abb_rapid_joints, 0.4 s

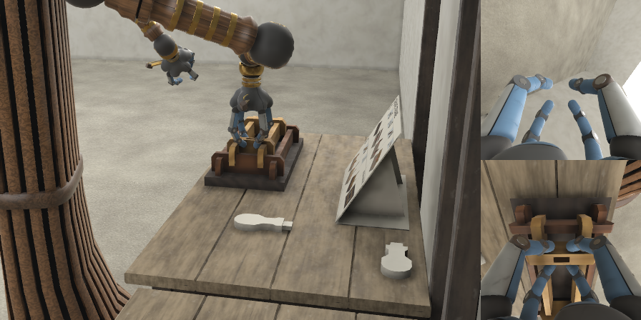R joints 3 71 -102 95 69 -80 -21, 502 194 900, 0 1 -100, -45 89 1, 41, tips 0 -30 177, 30 -1 176, -2 31 177, -30 3 177. L joints 107 99 -142 111 0 -58 17, 302 926 979, 26 81 -53, -76 51 40, 51, tips 0 35 179, 36 0 179, 0 -36 179, -35 0 179. Torso joints 444. Base. Camera 294 -1710 1500, 9 94 -33, 100 -9 0
T_ROB_R: MoveAbsJ [2.6,70.6,-101.6,94.6,69.2,-80.1,-20.9], vmax, fine, tool0;
T_ROB_R: g_MoveTo 41.4;
T_ROB_R: Set_thumb [0.0,-30.5,176.6];
T_ROB_R: Set_index [29.5,-1.3,176.2];
T_ROB_R: Set_middle [-1.9,30.5,176.6];
T_ROB_R: Set_ring [-30.2,2.6,176.8];
T_ROB_L: MoveAbsJ [107.0,99.3,-142.1,110.8,0.3,-57.9,16.8], vmax, fine, tool0;
T_ROB_L: g_MoveTo 51.3;
T_ROB_L: Set_thumb [0.0,35.3,178.7];
T_ROB_L: Set_index [35.6,0.2,179.0];
T_ROB_L: Set_middle [0.0,-35.5,179.1];
T_ROB_L: Set_ring [-35.3,0.5,179.1];
Set_torso [444.2];
Set_base [0.0,0.0,0.0];

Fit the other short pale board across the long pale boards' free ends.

T_ROB_R: MoveAbsJ [4.7,71.7,-100.1,99.2,68.5,-81.3,-17.3], vmax, fine, tool0;
T_ROB_R: g_MoveTo 58.3;
T_ROB_R: Set_thumb [0.0,-42.0,177.6];
T_ROB_R: Set_index [42.0,-0.7,178.1];
T_ROB_R: Set_middle [-0.9,43.6,177.8];
T_ROB_R: Set_ring [-43.7,1.1,177.9];
T_ROB_L: MoveAbsJ [107.0,99.3,-142.1,110.9,0.3,-58.0,16.8], vmax, fine, tool0;
T_ROB_L: g_MoveTo 51.5;
T_ROB_L: Set_thumb [0.0,35.1,178.3];
T_ROB_L: Set_index [35.3,-0.1,178.7];
T_ROB_L: Set_middle [0.3,-35.3,178.8];
T_ROB_L: Set_ring [-35.1,0.4,178.8];
